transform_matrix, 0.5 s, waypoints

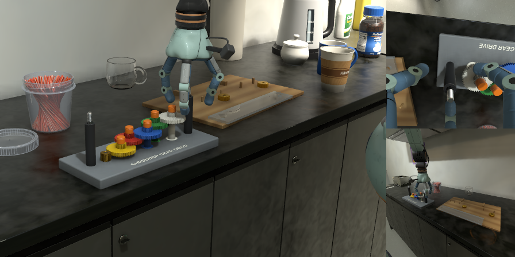R 347 279 89, 0 0 -100, 34 94 0, 73, tips 0 -44 147, 39 22 147, -39 22 147. Base. Camera -505 1048 447, 69 -64 -34, -67 -74 3
matrix: -0.942 0.335 0.002 0.347 0.335 0.942 0.004 0.279 0.000 0.005 -1.000 0.089; gripper: 0.073; thumb: 0.000 -0.044 0.147; index: 0.039 0.022 0.147; middle: -0.039 0.022 0.147
base: 0.000 0.000 0.000

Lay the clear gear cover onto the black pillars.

matrix: -0.956 0.292 0.004 0.356 0.292 0.956 0.005 0.229 -0.002 0.005 -1.000 0.129; index: 0.039 0.022 0.146
